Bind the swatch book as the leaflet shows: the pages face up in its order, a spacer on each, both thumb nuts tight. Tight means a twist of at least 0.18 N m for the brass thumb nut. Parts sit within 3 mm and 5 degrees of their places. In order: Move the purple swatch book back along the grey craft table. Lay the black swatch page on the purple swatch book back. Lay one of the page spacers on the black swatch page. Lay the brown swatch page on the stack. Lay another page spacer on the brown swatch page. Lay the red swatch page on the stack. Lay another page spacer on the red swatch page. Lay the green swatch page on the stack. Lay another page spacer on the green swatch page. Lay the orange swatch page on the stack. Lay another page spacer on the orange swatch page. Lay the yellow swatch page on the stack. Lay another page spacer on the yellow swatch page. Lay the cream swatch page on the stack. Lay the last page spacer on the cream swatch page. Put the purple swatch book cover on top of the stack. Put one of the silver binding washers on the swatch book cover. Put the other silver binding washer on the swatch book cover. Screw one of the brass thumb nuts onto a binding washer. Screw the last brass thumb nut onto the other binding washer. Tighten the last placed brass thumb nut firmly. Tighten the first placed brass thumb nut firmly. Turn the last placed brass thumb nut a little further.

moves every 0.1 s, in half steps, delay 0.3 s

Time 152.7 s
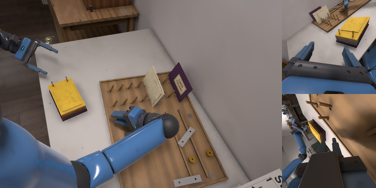C554 R499671346432562539548578461024e473625280 L422668409591537480463549421094e365624344

R608500483477502469500
R608500481478504467500
R605498480480504467500
R602496481479504469500
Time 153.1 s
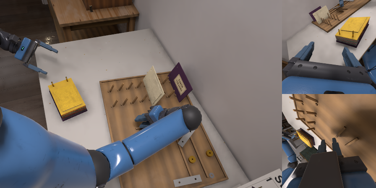C554 R523672342449581528564558450024e484622285 L422668409591537480463549421094e365624344

R602494481479504469500
R598492480480504467500
R590490479480506467500
R576490482480506467500
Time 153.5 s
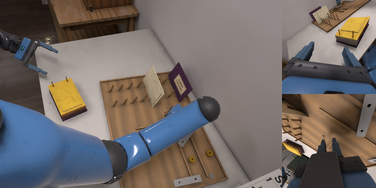C554 R546672338470594515573533440024e494617290 L422668409591537480463549421094e365624344

R562492486479506469500
R539504491485504478500
R520514497493502489500
R506512500498500495500
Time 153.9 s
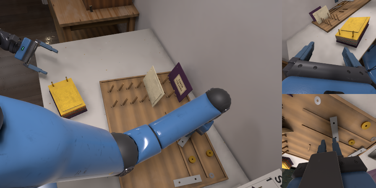C554 R563670333492600501575506434024e498615293 L422668409591537480463549421094e365624344

hold
R500500500
hold
hold
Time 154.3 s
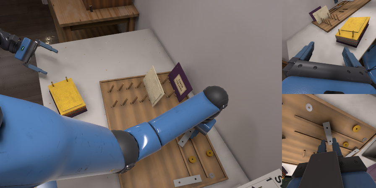C554 R565672333498600498574500433024e498615293 L422668409591537480463549421094e365624344

R503512503501500498512
R506522506503498497500
R505524504
R504524501503498499500
R502522501
